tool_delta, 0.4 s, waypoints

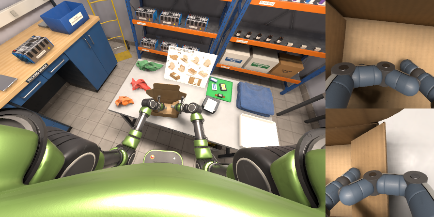R 127 816 424, -5 88 48, 99 9 -7, 13, tips 0 -33 147, 12 -22 97, -12 16 145. L -31 849 437, -3 92 39, 99 7 -9, 18, tips 0 35 146, 12 21 98, -12 -23 148. Base. Camera 872, 0 89 45, 100 0 0

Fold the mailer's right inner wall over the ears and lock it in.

R500502502500500500487t500510499i500501501m500491502 L495502510499499500504t500505501i500500500m500502501 B500500500
